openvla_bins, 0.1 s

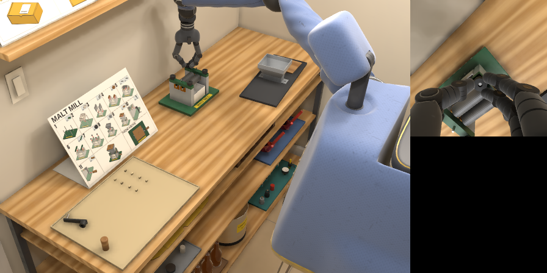R -80 -338 2258, -1 78 63, 98 -12 17, 11, tips 0 -18 176, 15 17 178, -15 15 177. Base. Camera 1297, 1 -78 -63

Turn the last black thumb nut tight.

128 128 128 128 154 148 0 128 128 128 128 128 128 128 128 128 128 128 128
